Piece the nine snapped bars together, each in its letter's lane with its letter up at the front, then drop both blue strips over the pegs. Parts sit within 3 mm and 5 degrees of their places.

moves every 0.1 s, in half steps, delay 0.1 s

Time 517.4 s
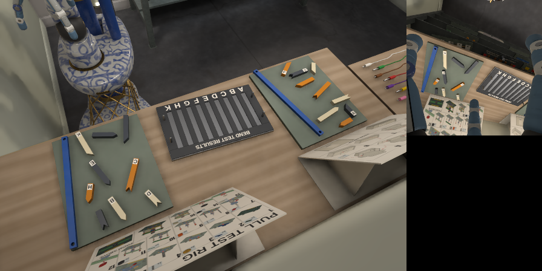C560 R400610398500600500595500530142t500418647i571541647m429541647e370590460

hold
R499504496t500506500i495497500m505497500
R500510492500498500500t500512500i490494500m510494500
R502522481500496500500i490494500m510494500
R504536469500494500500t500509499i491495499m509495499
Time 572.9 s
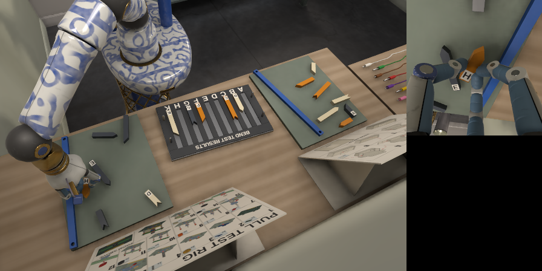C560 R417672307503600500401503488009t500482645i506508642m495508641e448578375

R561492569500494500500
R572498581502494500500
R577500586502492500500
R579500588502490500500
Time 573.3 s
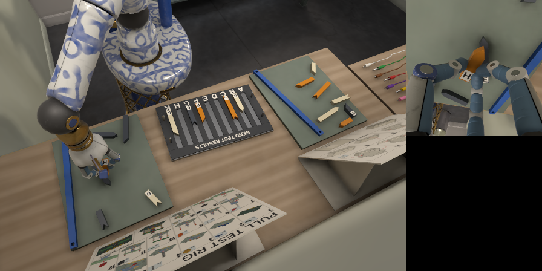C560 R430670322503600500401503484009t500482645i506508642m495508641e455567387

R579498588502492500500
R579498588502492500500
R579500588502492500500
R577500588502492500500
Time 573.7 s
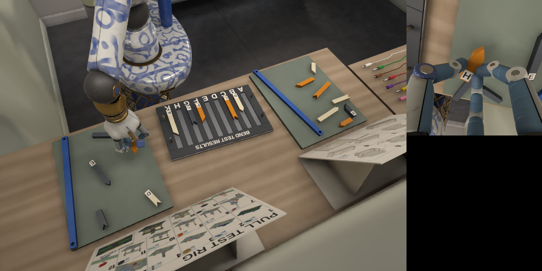C560 R448670342503600500403503477009t500482645i506508642m495508641e459557404

R579498588502492500500
R579500586502492498500
R576504582502492498500
R564508573502492500500
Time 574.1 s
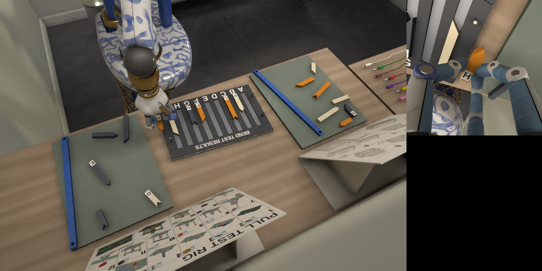C560 R465670361503600500404503471009t500482645i506508642m495508641e457551419

R553514560502494500500
R537516541502496498500
R521512524
R510506510
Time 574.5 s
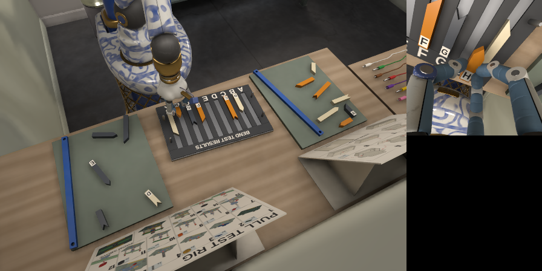C560 R477673375503600501406503466009t500482645i506508642m495508641e457550425

hold
hold
hold
R498516500500502500500
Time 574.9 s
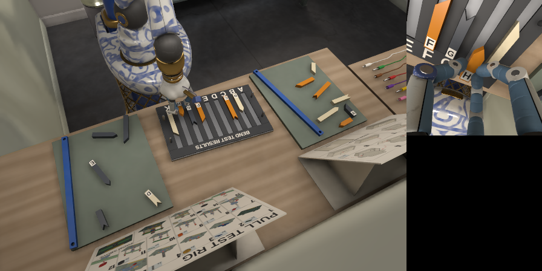C560 R478674376504600501406504466009t500482645i506508642m495508641e457550425

R498532500500504498500
R500534498
R498526500
R498518502
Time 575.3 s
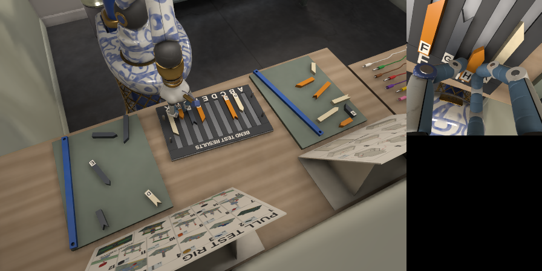C560 R478679376505600501405505468009t500482645i506508642m495508641e461551421

R500512500
R500508500
R500506500
hold
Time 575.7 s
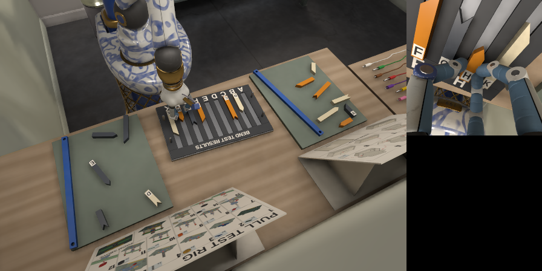C560 R478683376505600501405505468009t500482645i506508642m495508641e463553419

hold
R500500500t500511495i492493494m508493494
Rt500500499i499500500m501500500
R500498500t500499500i501500500m499500500
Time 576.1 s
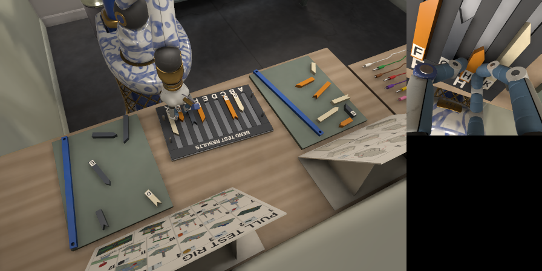C560 R478683376505600501405505468009t500482646i506508642m495508642e463553419

Rt500498500i501501500m499501500
Rt500499500i502501500m498501500
R498500498t500498500i502501500m498501500
Rt500494500i509503502m490503502
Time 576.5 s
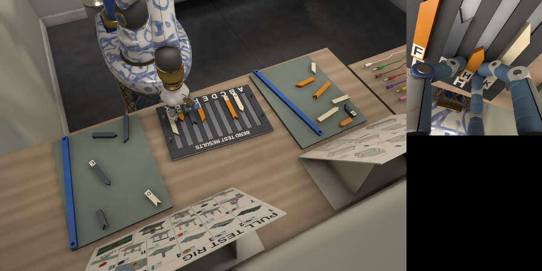C560 R478682376505600501405505468015t500478646i508510642m493510642e463552419

R500500500i511503503m488503503
Ri511503503m488503503
R500498500t500499501i508502503m492502503
R500486500i506502502m494501502
